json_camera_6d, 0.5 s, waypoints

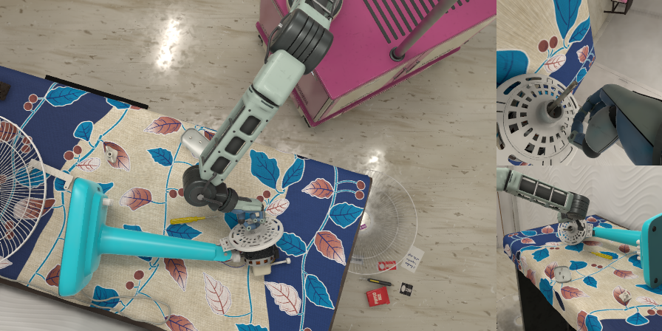R 24 168 1221, 31 88 35, 87 -41 27, 0, tips 15 33 90, 17 42 91, 5 37 55, -8 35 49, -18 34 44. Camera 1352, 0 -9 -100
{"arm": {"position": [0.024, 0.168, 1.221], "rotation": [-0.381, -0.224, 0.897, 0.871, -0.413, 0.266], "gripper": 0.000, "thumb": [0.015, 0.033, 0.090], "index": [0.017, 0.042, 0.091], "middle": [0.005, 0.037, 0.055], "ring": [-0.008, 0.035, 0.049], "little": [-0.018, 0.034, 0.044]}}

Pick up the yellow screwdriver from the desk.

{"arm": {"position": [0.019, 0.157, 1.216], "rotation": [-0.372, -0.228, 0.900, 0.875, -0.409, 0.258], "gripper": 0.000, "thumb": [0.015, 0.027, 0.097], "index": [0.014, 0.053, 0.101], "middle": [0.005, 0.036, 0.068], "ring": [-0.008, 0.034, 0.054], "little": [-0.017, 0.033, 0.046]}}
